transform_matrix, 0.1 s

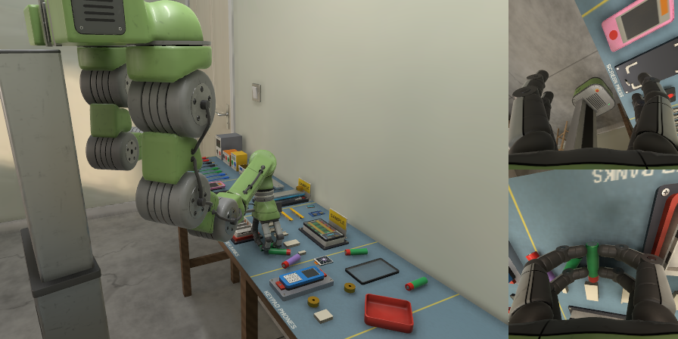R 428 -11 7, -4 -19 -98, 21 96 -19, 13, tips 18 -15 131, 18 14 131, -18 14 132, -18 -15 131. L 384 517 130, 0 0 -100, 78 -63 0, 126, tips 18 74 147, 18 -74 147, -18 -74 147, -18 74 147. Base. Camera -164 -789 580, 54 78 -32, 82 -57 0
right matrix: -0.977 0.210 -0.043 0.428 0.215 0.958 -0.190 -0.011 0.001 -0.195 -0.981 0.007; gripper: 0.013; thumb: 0.018 -0.015 0.131; index: 0.018 0.014 0.131; middle: -0.018 0.014 0.132; ring: -0.018 -0.015 0.131
left matrix: 0.625 0.780 -0.002 0.384 0.780 -0.625 0.000 0.517 -0.002 -0.002 -1.000 0.130; gripper: 0.126; thumb: 0.018 0.074 0.147; index: 0.018 -0.074 0.147; middle: -0.018 -0.074 0.147; ring: -0.018 0.074 0.147
base: 0.000 0.000 0.000

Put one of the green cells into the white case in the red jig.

right matrix: -0.977 0.210 -0.044 0.428 0.215 0.958 -0.190 -0.012 0.002 -0.195 -0.981 0.006; gripper: 0.010; thumb: 0.018 -0.014 0.130; index: 0.018 0.010 0.129; middle: -0.018 0.010 0.129; ring: -0.018 -0.010 0.129
left matrix: 0.625 0.780 -0.002 0.385 0.780 -0.625 0.000 0.517 -0.001 -0.002 -1.000 0.130
